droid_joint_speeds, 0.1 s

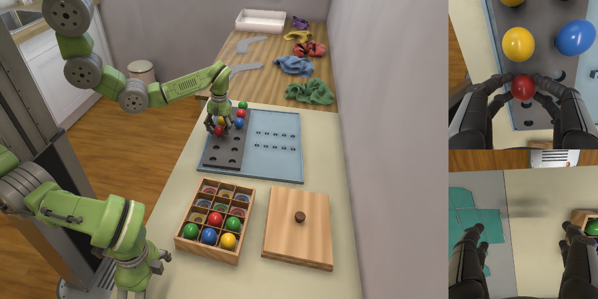R joints 14 -19 68 64 119 149 15, 459 -293 148, 0 0 -100, 0 100 0, 126, tips 18 -74 147, 18 74 147, -18 74 147, -18 -74 147. L joints 27 -5 40 71 130 134 -80, 448 385 63, -1 0 -100, 100 -6 -1, 30, tips 18 23 147, 18 -23 147, -18 -24 147, -18 25 146. Torso joints 809. Base. Camera 679 -495 784, -17 72 -67, 97 23 0

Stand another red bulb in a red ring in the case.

[0.00, 0.00, 0.00, 0.00, 0.00, 0.00, 0.00, 0.00, 0.000, 0.000, 0.000, 0.000, 0.000, 0.000, 0.000, 0.000, 0.000, 0.000, 0.000, 0.000, 0.00, 0.00, 0.00, 0.00, 0.00, 0.00, 0.00, 0.89, 0.000, -0.027, -0.014, 0.000, 0.038, -0.015, 0.000, 0.034, -0.014, 0.000, -0.033, -0.015, 0.000, 0.000, 0.000, 0.00]
